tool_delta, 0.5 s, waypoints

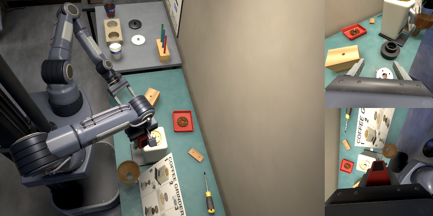R -32 892 400, -1 100 1, -85 0 -53, 42. L -127 1178 752, 57 58 -58, -71 1 -70, 82. Base. Camera 1281, 5 85 52, 100 -5 0

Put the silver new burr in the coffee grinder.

R501500500500500500490 L456527482499500500500 B500500500
